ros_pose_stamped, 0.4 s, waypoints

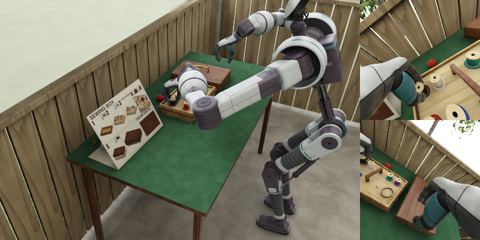R 558 -198 222, -1 -1 -100, 100 -1 -1, 48, tips 21 24 153, 30 92 154, 6 92 154. L 721 193 91, 1 -1 -100, -100 0 -1, 24, tips 20 -35 153, 30 -81 155, 5 -77 154. Base. Camera -83 1699 1158, 37 -73 -58, -89 -45 1
right_pose: {position: {x: 0.5583, y: -0.1975, z: 0.2216}, orientation: {x: 0.710, y: 0.704, z: -0.005, w: 0.000}}
right_gripper: {position: 0.0482}
right_thumb: {thumb_x: 0.0211, thumb_y: 0.0237, thumb_z: 0.1530}
right_index: {index_x: 0.0296, index_y: 0.0921, index_z: 0.1544}
right_middle: {middle_x: 0.0060, middle_y: 0.0925, middle_z: 0.1543}
left_pose: {position: {x: 0.7212, y: 0.1926, z: 0.0914}, orientation: {x: 0.708, y: -0.706, z: 0.006, w: 0.001}}
left_gripper: {position: 0.0237}
left_thumb: {thumb_x: 0.0204, thumb_y: -0.0349, thumb_z: 0.1531}
left_index: {index_x: 0.0302, index_y: -0.0806, index_z: 0.1546}
left_middle: {middle_x: 0.0055, middle_y: -0.0774, middle_z: 0.1543}
base: {forward: 0.0000, left: 0.0000, turn_left: 0.000}

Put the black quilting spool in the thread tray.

right_pose: {position: {x: 0.5585, y: -0.1976, z: 0.2215}, orientation: {x: 0.710, y: 0.704, z: -0.005, w: 0.000}}
right_gripper: {position: 0.0479}
right_thumb: {thumb_x: 0.0209, thumb_y: 0.0238, thumb_z: 0.1530}
right_index: {index_x: 0.0295, index_y: 0.0921, index_z: 0.1543}
right_middle: {middle_x: 0.0060, middle_y: 0.0926, middle_z: 0.1542}
left_pose: {position: {x: 0.7213, y: 0.1927, z: 0.0903}, orientation: {x: 0.708, y: -0.706, z: 0.006, w: 0.001}}
left_gripper: {position: 0.0275}
left_thumb: {thumb_x: 0.0201, thumb_y: -0.0324, thumb_z: 0.1533}
left_index: {index_x: 0.0303, index_y: -0.0827, index_z: 0.1548}
left_middle: {middle_x: 0.0054, middle_y: -0.0792, middle_z: 0.1541}
base: {forward: -0.0002, left: 0.0001, turn_left: 0.000}
